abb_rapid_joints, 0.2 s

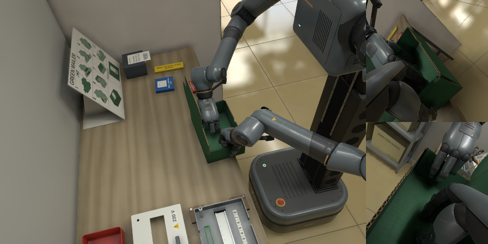R joints 27 39 -56 102 65 -54 -37, 450 -32 820, 0 -2 -100, 5 100 -2, 26, tips 17 26 123, 25 68 126, 6 69 126, -13 40 66. L joints 10 51 -48 120 48 -52 -38, 423 114 842, 22 11 -97, -7 99 9, 23, tips 17 -31 123, 26 -71 125, 6 -70 124, -13 -40 64. Torso joints 752. Base. Camera 607 727 1776, -3 -65 -76, -98 18 -12
T_ROB_R: MoveAbsJ [26.8,38.7,-56.0,102.1,64.6,-54.3,-37.4], vmax, fine, tool0;
T_ROB_R: g_MoveTo 25.9;
T_ROB_R: Set_thumb [16.8,25.7,123.3];
T_ROB_R: Set_index [25.4,67.7,125.6];
T_ROB_R: Set_middle [5.6,68.6,125.6];
T_ROB_R: Set_ring [-13.1,40.3,66.4];
T_ROB_L: MoveAbsJ [9.7,51.1,-47.7,120.3,47.9,-51.7,-38.1], vmax, fine, tool0;
T_ROB_L: g_MoveTo 22.8;
T_ROB_L: Set_thumb [17.3,-31.2,122.6];
T_ROB_L: Set_index [25.7,-71.1,125.3];
T_ROB_L: Set_middle [5.6,-70.0,123.9];
T_ROB_L: Set_ring [-13.2,-40.3,63.6];
Set_torso [751.9];
Set_base [0.0,0.0,0.0];

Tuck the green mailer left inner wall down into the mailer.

T_ROB_R: MoveAbsJ [27.0,37.7,-57.1,99.9,63.6,-54.3,-37.1], vmax, fine, tool0;
T_ROB_R: g_MoveTo 33.9;
T_ROB_R: Set_thumb [16.7,25.8,123.3];
T_ROB_R: Set_index [26.5,84.3,127.3];
T_ROB_R: Set_middle [5.6,67.4,126.0];
T_ROB_R: Set_ring [-13.2,40.3,66.5];
T_ROB_L: MoveAbsJ [6.1,52.4,-46.6,121.0,45.6,-45.3,-40.7], vmax, fine, tool0;
T_ROB_L: g_MoveTo 8.4;
T_ROB_L: Set_thumb [17.3,-30.9,122.5];
T_ROB_L: Set_index [25.7,-65.9,124.5];
T_ROB_L: Set_middle [5.6,-69.3,123.6];
T_ROB_L: Set_ring [-13.1,-40.3,64.0];
Set_torso [750.8];
